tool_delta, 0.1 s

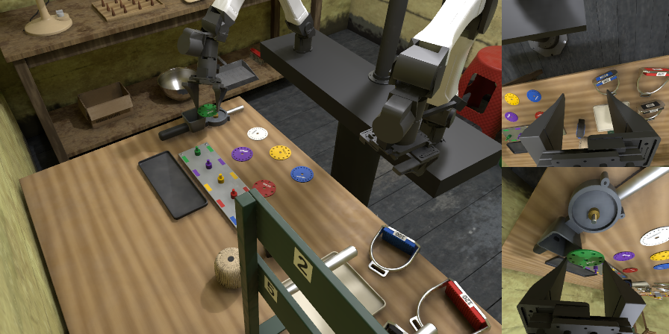R -153 740 1064, -12 82 -56, 98 0 -21, 64. L 326 612 663, 3 100 3, 45 2 -89, 75. Camera 823, -2 68 73, 100 3 0

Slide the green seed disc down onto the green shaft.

R489500509510501514490
